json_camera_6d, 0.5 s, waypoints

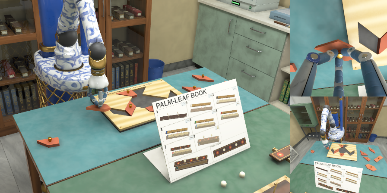R -211 30 1459, -4 87 49, 98 13 -14, 8, tips 0 -9 146, 12 7 146, -11 7 146. Base. Camera 849, 4 -87 -50
{"arm": {"position": [-0.211, 0.030, 1.459], "rotation": [0.186, -0.474, 0.861, 0.982, 0.127, -0.142], "gripper": 0.008, "thumb": [0.000, -0.009, 0.146], "index": [0.012, 0.007, 0.146], "middle": [-0.011, 0.007, 0.146]}, "base": [0.000, 0.000, 0.000]}

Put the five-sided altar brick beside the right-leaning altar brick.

{"arm": {"position": [-0.141, 0.000, 1.516], "rotation": [-0.425, -0.464, 0.777, 0.904, -0.178, 0.388], "gripper": 0.007, "thumb": [0.000, 0.009, 0.135], "index": [-0.010, -0.006, 0.130], "middle": [0.012, -0.006, 0.130]}, "base": [0.000, 0.000, 0.000]}
